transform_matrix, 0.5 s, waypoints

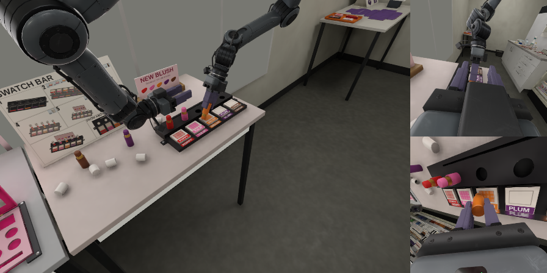R 222 95 84, 0 50 -87, 0 -87 -50, 26. L 219 215 204, 0 -100 0, -100 0 0, 46. Base. Camera -345 612 598, 56 -49 -67, -68 -73 -4
right matrix: 1.000 -0.004 0.000 0.222 -0.004 -0.866 0.500 0.095 -0.002 -0.500 -0.866 0.084; gripper: 0.026
left matrix: 0.004 -1.000 -0.002 0.219 0.002 0.002 -1.000 0.215 1.000 0.004 0.002 0.204; gripper: 0.046
base: 0.000 0.000 0.000

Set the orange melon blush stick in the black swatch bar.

right matrix: 1.000 -0.004 -0.001 0.219 -0.003 -0.867 0.499 0.078 -0.003 -0.499 -0.867 0.145; gripper: 0.000
left matrix: 0.003 -1.000 -0.002 0.219 0.003 0.002 -1.000 0.215 1.000 0.003 0.003 0.204
